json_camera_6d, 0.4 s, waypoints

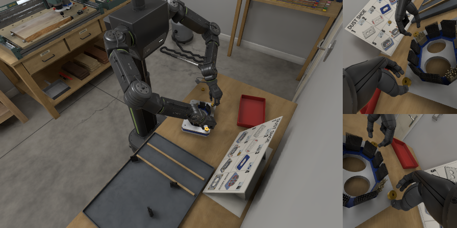R 200 74 1154, 4 64 77, 95 -26 16, 31, tips 13 18 104, 20 61 105, 5 61 105, -8 34 53, -18 33 48. L 257 -73 1269, 7 62 78, -44 -69 58, 28, tips 12 -19 104, 20 -60 106, 6 -60 106, -8 -34 52, -18 -34 48. Base. Camera 1873, -5 -63 -78
{"right": {"position": [0.200, 0.074, 1.154], "rotation": [-0.298, -0.725, 0.621, 0.954, -0.255, 0.159], "gripper": 0.031, "thumb": [0.013, 0.018, 0.104], "index": [0.020, 0.061, 0.105], "middle": [0.005, 0.061, 0.105], "ring": [-0.008, 0.034, 0.053], "little": [-0.018, 0.033, 0.048]}, "left": {"position": [0.257, -0.073, 1.269], "rotation": [-0.894, 0.386, -0.228, -0.444, -0.686, 0.576], "gripper": 0.028, "thumb": [0.012, -0.019, 0.104], "index": [0.020, -0.060, 0.106], "middle": [0.006, -0.060, 0.106], "ring": [-0.008, -0.034, 0.052], "little": [-0.018, -0.034, 0.048]}, "base": [0.000, 0.000, 0.000]}

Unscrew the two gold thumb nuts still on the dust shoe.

{"right": {"position": [0.198, 0.069, 1.154], "rotation": [0.191, -0.769, 0.610, 0.981, 0.120, -0.155], "gripper": 0.031, "thumb": [0.013, 0.018, 0.104], "index": [0.020, 0.061, 0.105], "middle": [0.005, 0.061, 0.105], "ring": [-0.008, 0.034, 0.055], "little": [-0.018, 0.033, 0.049]}, "left": {"position": [0.258, -0.075, 1.268], "rotation": [-0.998, 0.016, 0.068, 0.030, -0.785, 0.618], "gripper": 0.029, "thumb": [0.012, -0.020, 0.104], "index": [0.020, -0.059, 0.106], "middle": [0.006, -0.059, 0.105], "ring": [-0.008, -0.034, 0.055], "little": [-0.018, -0.034, 0.048]}, "base": [0.000, 0.000, 0.000]}
